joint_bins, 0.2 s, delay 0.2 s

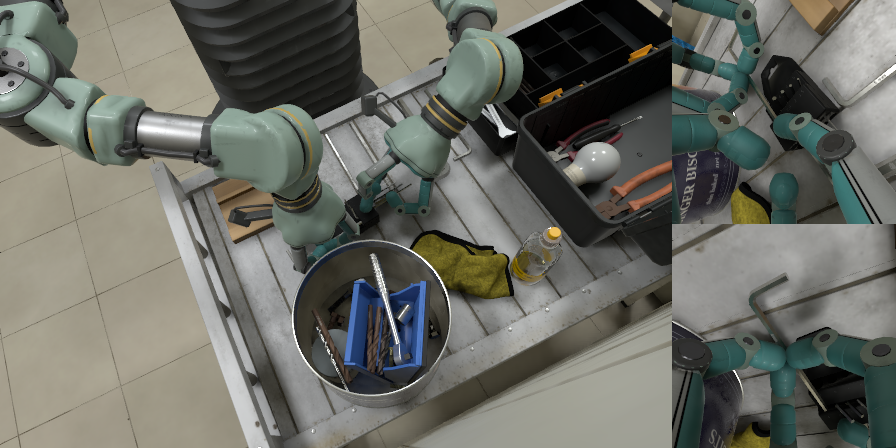R joints 78 23 -90 79 -132 93 82, 585 -113 17, 10 4 -99, -60 80 -3, 0, tips 0 -8 133, 9 5 133, -6 3 133. L joints 41 13 -32 82 -136 91 168, 560 -27 36, 10 -78 -62, -93 16 -35, 10, tips 0 0 147, 16 -10 108, -16 -9 108. Torso joints 207. Base. Camera 858 -147 643, -43 9 -90, 44 89 -12

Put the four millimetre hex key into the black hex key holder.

128 125 128 128 127 129 130 0 128 128 128 128 128 128 128 128 128 128 128 128 128 128 128 128 46 128 128 128 128 128 128 128 128 128 128 128 128 128
